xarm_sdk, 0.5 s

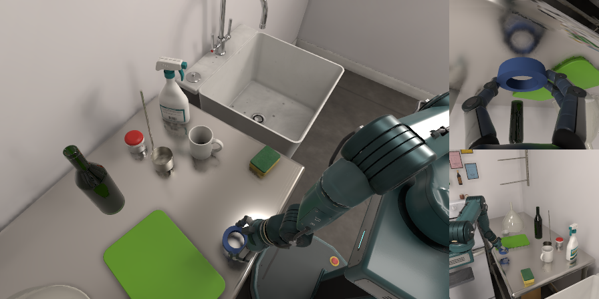R 368 192 942, 43 19 -88, -41 91 0, 65, tips 0 -43 122, 10 37 123, -10 36 123. Camera 335 384 1662, 26 -48 -84, -84 -55 6
arm.set_servo_cartesian([367.9, 192.1, 942.2, -179.8, 28.0, -155.7])
arm.set_gripper_position(521)
arm.move_thumb(0.0, -42.7, 122.3)
arm.move_index(9.7, 37.0, 122.9)
arm.move_middle(-9.7, 36.1, 123.1)

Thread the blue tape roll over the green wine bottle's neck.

arm.set_servo_cartesian([368.1, 192.6, 992.4, -179.7, 28.0, -155.7])
arm.set_gripper_position(401)
arm.move_thumb(0.0, -23.0, 120.6)
arm.move_index(9.7, 20.6, 121.0)
arm.move_middle(-9.7, 19.5, 121.0)
